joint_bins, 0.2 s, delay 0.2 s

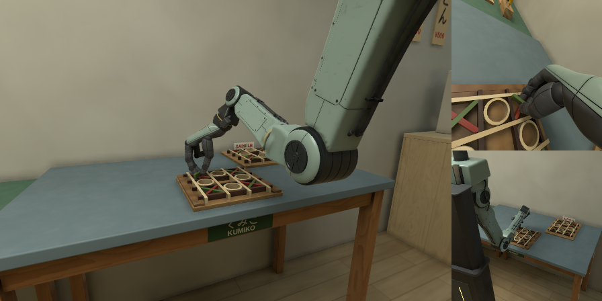R joints 9 13 99 28 -85 -46, 618 28 48, 3 1 -100, 76 65 3, 4, tips 20 43 149, 31 67 150, 8 65 150, -13 50 71. Torso joints 676. Base. Camera -47 322 278, 84 -50 -22, -51 -86 0

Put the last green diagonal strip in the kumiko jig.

128 128 128 128 128 128 7 128 122 129 128 131 129 128 131 129 128 128 128 128 128 128 128
